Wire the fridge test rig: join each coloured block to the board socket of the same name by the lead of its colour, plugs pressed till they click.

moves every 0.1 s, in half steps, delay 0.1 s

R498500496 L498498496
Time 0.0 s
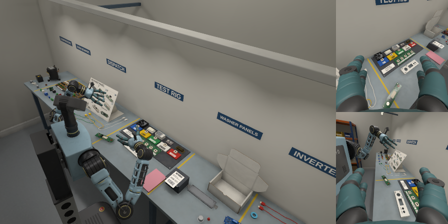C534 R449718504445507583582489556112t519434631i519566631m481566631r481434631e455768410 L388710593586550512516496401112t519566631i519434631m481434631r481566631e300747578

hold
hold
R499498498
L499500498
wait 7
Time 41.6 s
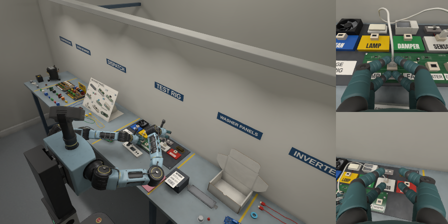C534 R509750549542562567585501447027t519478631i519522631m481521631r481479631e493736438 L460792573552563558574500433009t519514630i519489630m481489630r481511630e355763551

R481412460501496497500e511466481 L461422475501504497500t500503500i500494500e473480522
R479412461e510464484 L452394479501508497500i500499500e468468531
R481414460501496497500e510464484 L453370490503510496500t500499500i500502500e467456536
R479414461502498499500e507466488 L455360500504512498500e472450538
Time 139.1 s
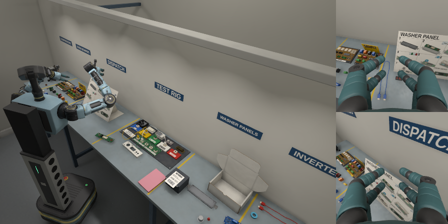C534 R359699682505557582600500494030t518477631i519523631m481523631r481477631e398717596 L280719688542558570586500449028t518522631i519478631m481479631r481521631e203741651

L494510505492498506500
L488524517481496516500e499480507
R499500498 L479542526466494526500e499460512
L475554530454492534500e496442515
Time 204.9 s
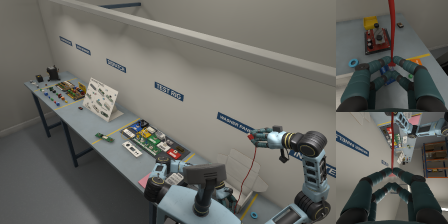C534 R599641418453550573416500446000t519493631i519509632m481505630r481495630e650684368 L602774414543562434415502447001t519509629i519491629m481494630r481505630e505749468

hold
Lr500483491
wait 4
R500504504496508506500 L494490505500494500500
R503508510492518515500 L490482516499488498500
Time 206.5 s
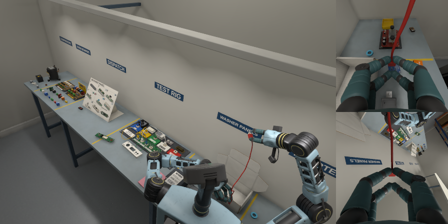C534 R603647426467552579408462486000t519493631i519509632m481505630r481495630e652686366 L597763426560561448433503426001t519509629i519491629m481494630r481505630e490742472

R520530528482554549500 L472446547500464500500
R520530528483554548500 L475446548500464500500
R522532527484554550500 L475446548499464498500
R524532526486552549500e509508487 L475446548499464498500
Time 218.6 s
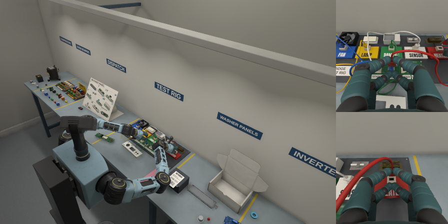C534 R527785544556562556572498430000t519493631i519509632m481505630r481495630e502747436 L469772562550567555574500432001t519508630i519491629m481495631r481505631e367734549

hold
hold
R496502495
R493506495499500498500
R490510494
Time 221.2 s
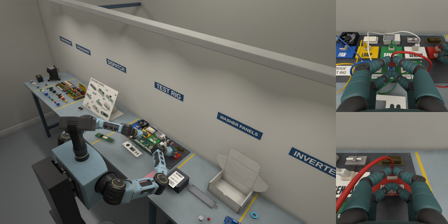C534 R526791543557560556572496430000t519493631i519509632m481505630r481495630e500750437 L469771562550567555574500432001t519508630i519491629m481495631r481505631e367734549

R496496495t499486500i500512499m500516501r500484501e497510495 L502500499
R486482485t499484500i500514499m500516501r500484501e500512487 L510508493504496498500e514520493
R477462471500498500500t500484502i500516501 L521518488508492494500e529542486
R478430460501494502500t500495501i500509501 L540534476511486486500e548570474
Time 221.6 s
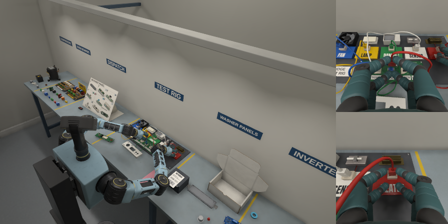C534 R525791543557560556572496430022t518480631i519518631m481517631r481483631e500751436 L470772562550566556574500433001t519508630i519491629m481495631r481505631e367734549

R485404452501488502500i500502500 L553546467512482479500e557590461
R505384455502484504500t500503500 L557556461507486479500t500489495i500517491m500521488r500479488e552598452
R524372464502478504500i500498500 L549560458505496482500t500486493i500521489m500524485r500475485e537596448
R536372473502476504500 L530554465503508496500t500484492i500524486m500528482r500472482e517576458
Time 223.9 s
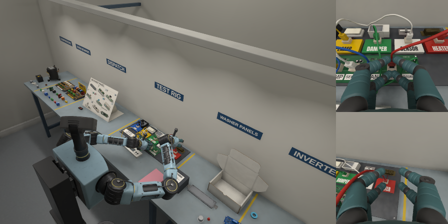C534 R531755532542561567584500446027t518479631i519522631m481521631r481479631e512738421 L479789555553561558573501432001t519508630i519491629m481495631r481505631e374760536

L499512498e501520484
L499514498e500518487
L496514497
L496516497t500490495i500516492m500520489r500480489
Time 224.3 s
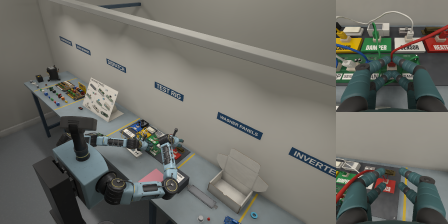C534 R530755532542561567584500446027t518479631i519522631m481521631r481479631e512738421 L479790555554561558573501432001t519508630i519491629m481495631r481505631e374763534

L496518497t499487494i500519490m500523486r500477486
L497522499t499484491i500524485m500528481r500472481
L500526500t499482490i500528483m500531479r500469478
L500526500t499478487i500532478m500535473r500465473
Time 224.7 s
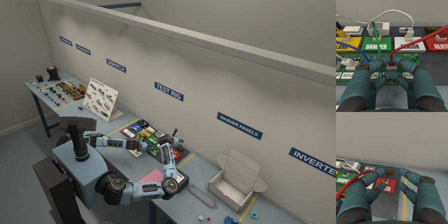C534 R530755532543561567584500446027t518479631i519522631m481521631r481479631e512739421 L479791554554560559573501432001t519508630i519491629m481495630r481505631e374764533

hold
hold
hold
R496494493 L498508501499500503500t499481489i500530481m500532477r500468476
R491486487 L499500498500500500500t499492495i500516491m500516489r500484489
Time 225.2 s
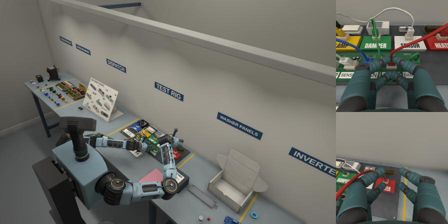C534 R530755532543561567584500446027t518479631i519522631m481521631r481479631e512739421 L479793554554560559573501432001t519508629i519490629m481495630r481505631e373765533

R486476476 Lt500507500i500497499m500494498r500506498
R480466468 L496496497t500514502i500488502m500484501r500516501
R477458462 L488480488t500515502i500486502m500484501r500516501
R478452460 L476458478500502500500t499514502i500485503
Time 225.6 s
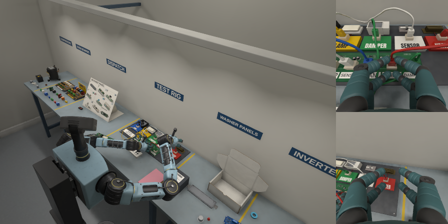C534 R528752529542561567584500446027t518479631i519522631m481521631r481479631e513738419 L479793554554560559573501432013t519516630i519486629m481488630r481512630e373765533

R477450462 L465424475500504500500t499509501i500493501e480480519
R478448464 L456396479500504500500i500499500e477468527
R479448466 L457374490500506500500t500501500i500503500m500502500r500497500e481458534
R482446467 L461364501499508503500t500489497i500515495m500514495r500485495e486452536
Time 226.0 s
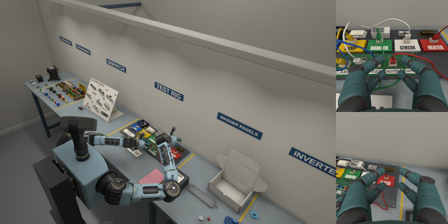C534 R525745523543561567584500446027t518479631i519522631m481521631r481479631e514736415 L474782551555560558572501431033t518527631i519477631m481479631r481521631e370763535

R482446469498500501500 L469356513499510503500t500495500i500501500m500499500r500501500e493446537
R485442469 L473354522498510501500t500491497i500512496m500511496r500489496e499444534
R485444469 L477354527500510500500t500502501i500494502m500493502r500508502e503438534
R486442471 L477354531500510500500
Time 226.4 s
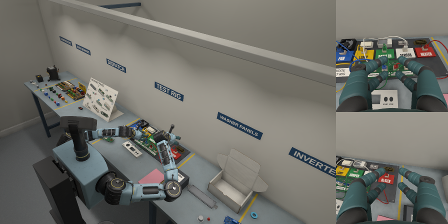C534 R523736519542561567584500446027t518479631i519522631m481521631r481479631e515733413 L469761553558561555569501427017t518518630i519486629m481486629r481514629e368755540

R486442471 L480354532500510500500
R486444471 L480356532498512501500
R486446471 L479362530498510501500
R487450473 L478370524500510500500
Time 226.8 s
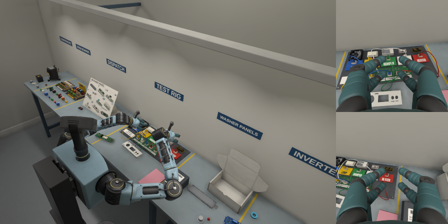C534 R521728514542562567584500446027t518479631i519522631m481521631r481479631e516729412 L466739558560561551564500424026t518522631i519479631m481479631r481521631e369746545

R489458477 L481392516500508500500i500499500e516446514
R489468481 L485418510
L489450505
L493474504
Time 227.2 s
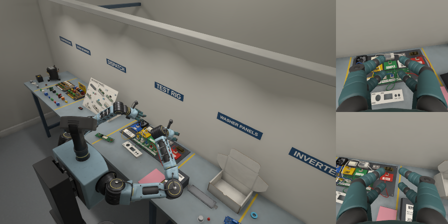C534 R519722511542562566584500446027t518479631i519522631m481521631r481479631e516727412 L464723561562561549561500421027t518522631i519479631m481479631r481521631e372738547

R498496496
hold
hold
hold
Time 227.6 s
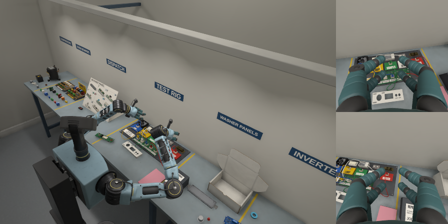C534 R519721511542562566584500446027t518479631i519522631m481521631r481479631e516726412 L463721561562562548561500421027t518522631i519478631m481479631r481521631e372736548

hold
hold
hold
hold
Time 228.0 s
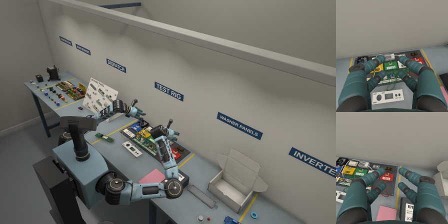C534 R519721511542562566584500446027t518479631i519522631m481521631r481479631e516726412 L463721561562561548561500421027t518522631i519478631m481479631r481521631e372736548

hold
hold
hold
hold
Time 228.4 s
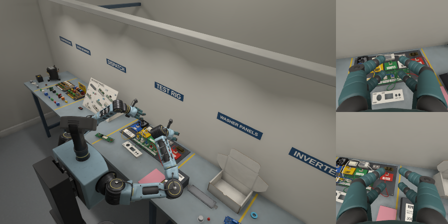C534 R519721511542562566584500446027t518479631i519522631m481521631r481479631e516726412 L463721561562561548561500421027t518522631i519478631m481479631r481521631e372736548

done
